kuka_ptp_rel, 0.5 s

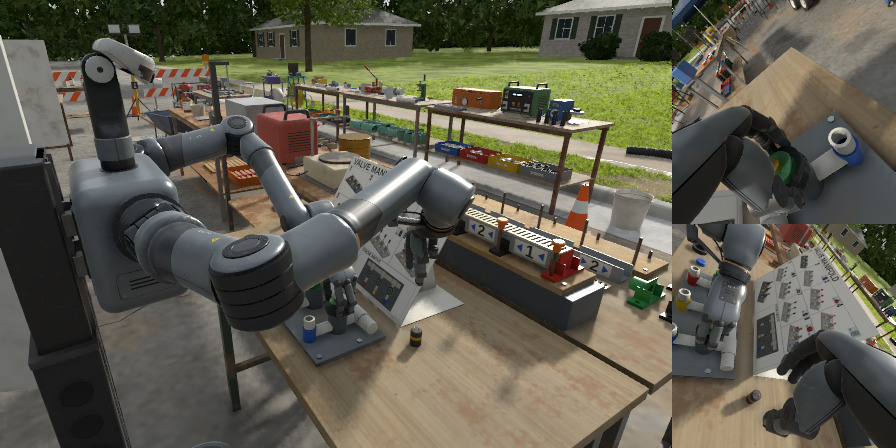R joints 27 97 -16 106 123 -67 -39, 519 -362 249, 0 0 -100, 54 84 0, 46, tips 17 16 124, 26 78 125, 6 78 125, -13 40 67. L joints 99 29 -101 105 96 -25 0, 443 -171 87, 0 1 -100, 2 100 1, 51, tips 16 -14 124, 27 -80 125, 6 -82 124, -13 -42 57. Torso joints 648. Base. Camera -14 -903 665, 49 78 -39, 85 -53 0

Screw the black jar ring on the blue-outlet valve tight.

R: PTP_REL {A1 -0.15, A2 0.33, A3 0.05, A4 -0.18, A5 0.49, A6 0.05, A7 -0.39}
R: GRIP(45.6)
L: PTP_REL {A1 -15.60, A2 -13.25, A3 24.04, A4 -26.30, A5 18.50, A6 -42.89, A7 -64.26}
L: GRIP(35.8)
SET_torso({t1 -0.9})
